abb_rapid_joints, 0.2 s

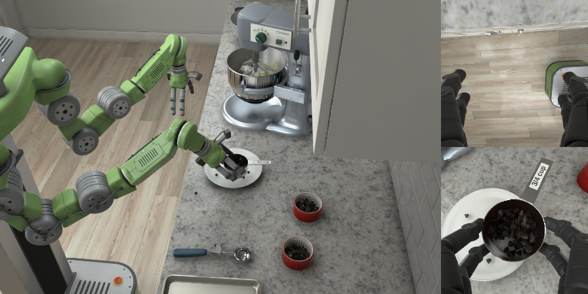R joints -29 24 74 24 32 -99 118, 664 133 86, 53 33 -78, 53 -85 0, 74, tips 18 -46 146, 18 45 146, -18 37 146, -18 -39 147. L joints 47 14 91 15 108 162 146, 417 550 32, 3 1 -100, -9 -100 -2, 126, tips 18 74 147, 18 -74 147, -18 -74 147, -18 74 147. Torso joints 577. Camera 793 -962 1136, -11 74 -66, 99 12 -3
T_ROB_R: MoveAbsJ [-28.7,23.6,73.6,23.9,32.2,-98.6,117.5], vmax, fine, tool0;
T_ROB_R: g_MoveTo 74.5;
T_ROB_R: Set_thumb [18.4,-45.7,146.5];
T_ROB_R: Set_index [18.4,44.7,146.4];
T_ROB_R: Set_middle [-18.4,36.6,146.3];
T_ROB_R: Set_ring [-18.4,-38.5,146.6];
T_ROB_L: MoveAbsJ [46.7,13.7,90.7,15.0,108.1,162.3,145.8], vmax, fine, tool0;
T_ROB_L: g_MoveTo 126.1;
T_ROB_L: Set_thumb [18.4,74.0,146.6];
T_ROB_L: Set_index [18.4,-74.1,146.5];
T_ROB_L: Set_middle [-18.4,-74.1,146.5];
T_ROB_L: Set_ring [-18.4,74.1,146.5];
Set_torso [576.9];

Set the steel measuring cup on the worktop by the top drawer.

T_ROB_R: MoveAbsJ [-24.1,20.6,76.8,26.0,35.2,-101.7,116.7], vmax, fine, tool0;
T_ROB_R: g_MoveTo 59.7;
T_ROB_R: Set_thumb [18.3,-32.8,145.5];
T_ROB_R: Set_index [18.4,27.7,144.7];
T_ROB_R: Set_middle [-18.4,18.7,143.3];
T_ROB_R: Set_ring [-18.4,-21.9,143.8];
T_ROB_L: MoveAbsJ [46.7,14.2,91.2,14.1,107.9,162.4,145.6], vmax, fine, tool0;
Set_torso [573.7];
